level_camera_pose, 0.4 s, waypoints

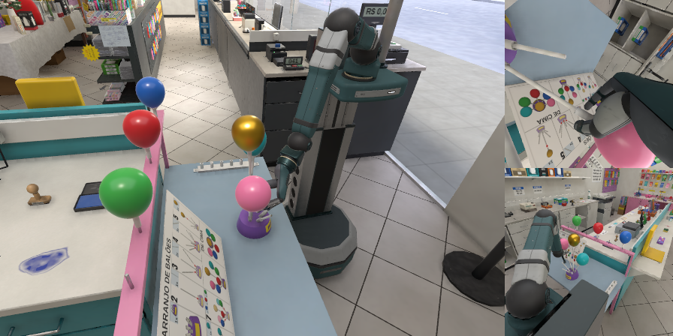R 21 589 611, -90 36 -23, 37 41 -83, 14, tips 15 26 125, 15 67 125, 7 43 74. Base. Camera 673, 2 60 80, 100 -3 0
R505647403410536477537541417014t500500500i500500500m500500500 B500500500

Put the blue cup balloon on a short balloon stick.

R518640406410536477538541417015t500499499i500501500
